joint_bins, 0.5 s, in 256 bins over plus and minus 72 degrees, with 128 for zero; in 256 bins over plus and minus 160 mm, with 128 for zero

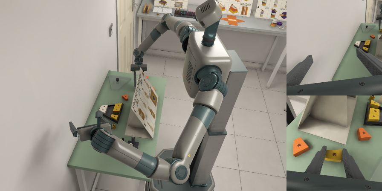R joints 22 78 -70 93 136 -47 63, 356 -421 43, 2 71 -71, 100 -2 0, 46. L joints 46 51 -15 91 -75 82 -51, 669 321 459, 34 -81 -48, -94 -32 -12, 128. Torso joints 926. Base. Camera 522 1122 1350, -10 -73 -67, -99 9 5

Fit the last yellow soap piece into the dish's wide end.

152 109 127 122 93 87 130 79 128 128 128 128 128 128 128 255 128 128 128 128
